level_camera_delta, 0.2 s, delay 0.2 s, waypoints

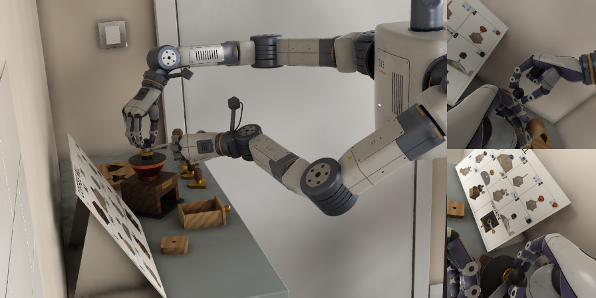R -236 559 1798, 0 100 1, -64 1 -77, 27, tips 14 26 125, 24 68 126, 6 68 126, -10 41 65, -21 39 59. L -146 566 1816, -45 18 88, 89 0 46, 12, tips 15 -33 125, 21 -60 125, 4 -60 125, -12 -61 122, -28 -63 109. Camera 747, -2 31 95, 100 6 0

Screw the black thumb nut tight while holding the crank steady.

R500500500499464500501t500500500i500500500m500501500r500499502l500500500 L499500500500500500501t500500500i500500500m500500500r500501500l500499500
